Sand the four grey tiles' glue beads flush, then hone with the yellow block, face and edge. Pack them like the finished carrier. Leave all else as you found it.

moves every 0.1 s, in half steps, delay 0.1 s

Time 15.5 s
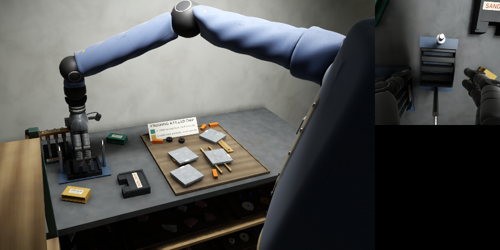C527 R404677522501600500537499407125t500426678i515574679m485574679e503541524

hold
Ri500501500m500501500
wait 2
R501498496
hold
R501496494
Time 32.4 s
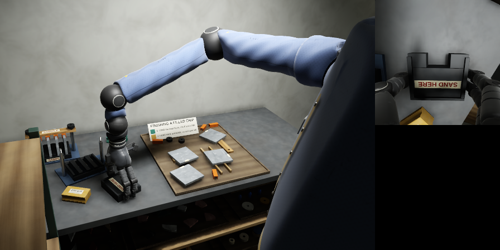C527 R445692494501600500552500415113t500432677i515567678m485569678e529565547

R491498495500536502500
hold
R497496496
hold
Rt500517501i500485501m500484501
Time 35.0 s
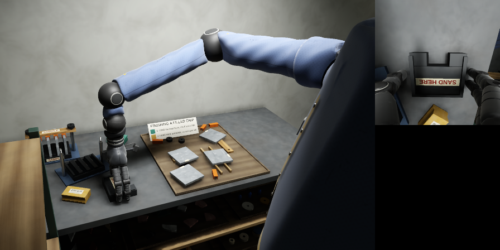C527 R444687494500600500542500409140t500418677i515581678m485580678e530562548

R499452496e490446502
R499476496
hold
hold
R502498498
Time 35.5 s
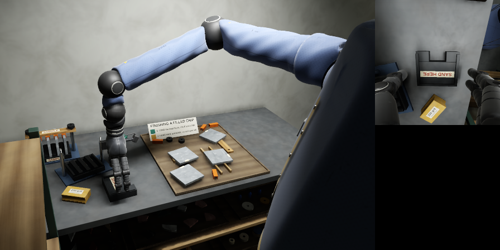C527 R444680494500600500542500409140t500418677i515581678m485580678e529554548

R521492503500486500500t500509500i500492500m500492500
R554484512502458500500t500513500i500489500m500489500
R589478523502432500500i500489500m500489500
R612472529502412500500t500507500i500489500m500489500e587458551
R625470533500404498500t500504500i500489500m500489500
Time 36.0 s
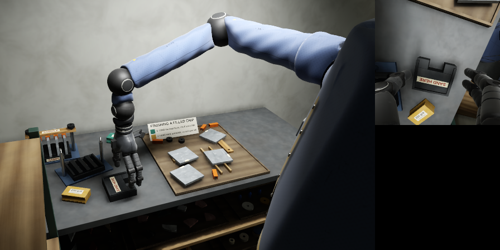C527 R458677498500600501572501431117t500430677i515570678m485569678e542548556

R625468533500402498500t500504500i500489500m500489500
R622472531502404498500t500506500i500489500m500489500
R620472532501406496500t500507500i500495500m500495500e605468536
R616472530501408496500t500509500i500495500m500495500e608470532
R612474529501410496500t500509500i500497500e610480527
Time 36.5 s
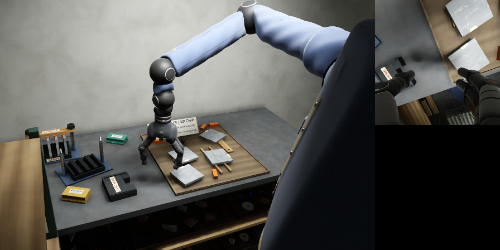C527 R491669508500600501599500515095t500438677i515556678m485556678e572538567

R606482528501416496500t500502500i500495500m500495500e609490523
R572506519501442496500t500498500i500498500m500498500e571506515
R536530509500472498500t500502500e529518506
R510530502t500500499i500499500
R502516500500498498500t500512499i500491499m500491499
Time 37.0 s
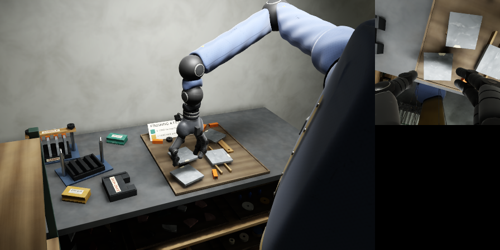C527 R511671514500600502577499564087t500443677i515552678m485552678e587539571

R502504498t500502500i500501500m500501500
Rt500501500i500502500m500502500
hold
hold
hold
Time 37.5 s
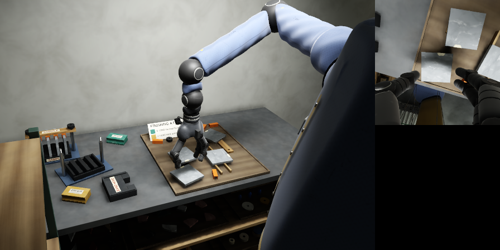C527 R511672514501600501577498564083t500446677i515552678m485552678e587539571

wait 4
R500498498
hold
hold
hold
R499520496
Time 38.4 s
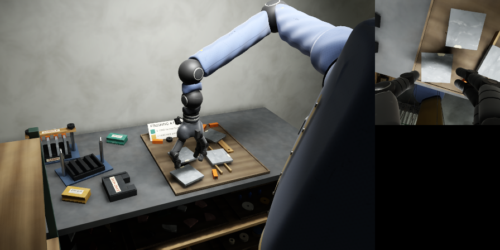C527 R510672514501600501577498564084t500446676i515552678m485552678e587539571

R497544496498500498500
R495550497496500499500
R496540499
R502530498498500500500
R504522497500500500500
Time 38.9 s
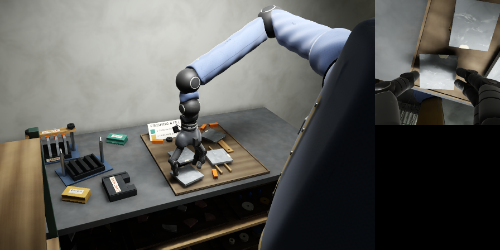C527 R510683514502600499577499564084t500446676i515552678m485552678e584546571

R501510496
R499504496
hold
hold
R502502498t500509500i500491500m500491500
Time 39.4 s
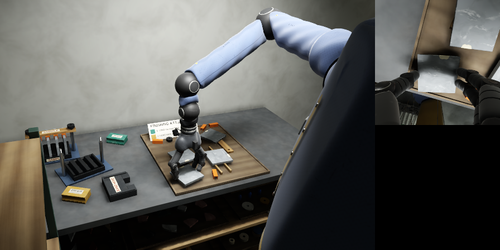C527 R510685514502600500577498564084t500446676i515553678m485553678e583547571

R502500498t500512500i500488500m500488500
Rt500512500i500488500m500488500
Rt500506500i500494500m500499500
Rt500508499i500492500m500492499
Rt500520496i500483498m500482498
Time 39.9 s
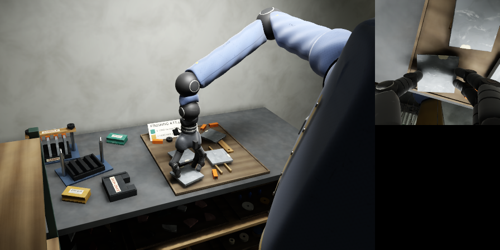C527 R510684514502600500577499564072t500454676i515549678m485549678e584547571

Rt500530492i500475496m500474495
hold
hold
R501486496
R501470496e514482502
